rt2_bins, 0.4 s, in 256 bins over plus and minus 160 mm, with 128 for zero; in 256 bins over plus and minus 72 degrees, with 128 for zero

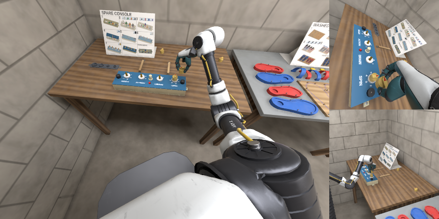R 549 -374 153, 0 0 -100, 93 37 0, 25, tips 15 27 124, 24 67 125, 6 67 125, -10 43 56, -22 42 51. Base. Head -25 52. Camera 98 -37 554, 49 -26 -83, -42 -91 3

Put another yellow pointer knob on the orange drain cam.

0 144 152 128 128 128 84 228 128 128 128 128 128 128 128 128 128 128 128 128 128 128 128 128 128 128 128 128
